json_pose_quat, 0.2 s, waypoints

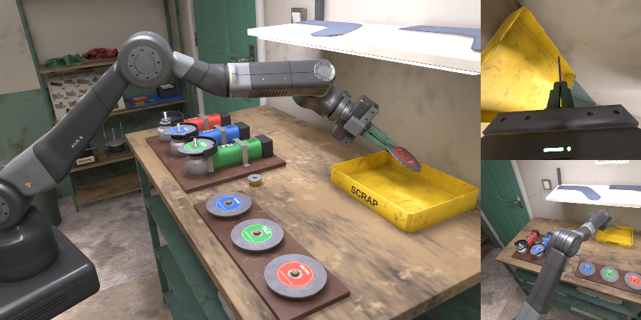R 745 -533 118, 37 -73 -58, 26 -52 82, 2. Base. Camera -54 -884 474, 62 67 -42, 71 -70 -7
{"arm": {"position": [0.745, -0.533, 0.118], "rotation": [0.447, 0.864, 0.204, 0.106], "gripper": 0.002}, "base": [0.000, 0.000, 0.000]}

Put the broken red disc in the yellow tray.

{"arm": {"position": [0.750, -0.546, 0.085], "rotation": [0.451, 0.863, 0.201, 0.103], "gripper": 0.000}}
